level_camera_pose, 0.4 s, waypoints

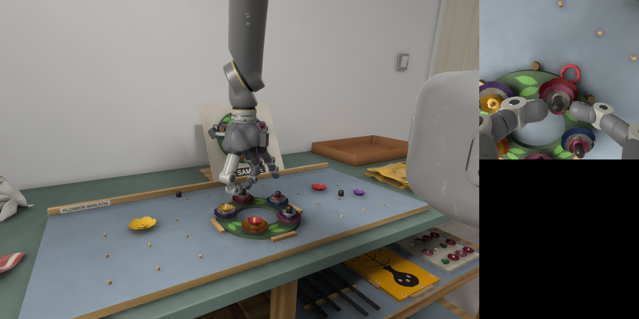R 10 265 677, 0 100 0, 55 0 84, 24, tips 0 -25 158, 30 125 157, 0 22 161, -30 124 157. Base. Camera 327, 0 27 96, 100 0 0
R502566419500600500555500584024t500500500i500500500m500500500r500500500 B500500500

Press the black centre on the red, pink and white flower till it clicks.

R505564423500600500555500584024t500501500i500500501r500501500
